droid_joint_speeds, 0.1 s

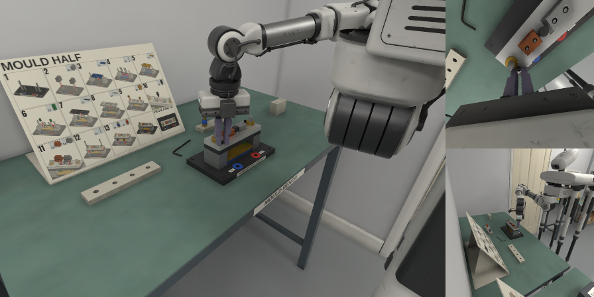R joints 75 106 -86 140 -77 81 95, 547 -15 100, 1 0 -100, -50 -87 0, 8. Torso joints 673. Base. Camera 137 403 418, 60 -62 -51, -70 -71 4

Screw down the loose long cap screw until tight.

[0.00, 0.03, 0.01, 0.05, -0.07, -0.02, 0.06, 0.79, 0.000, 0.000, 0.000, 0.00]
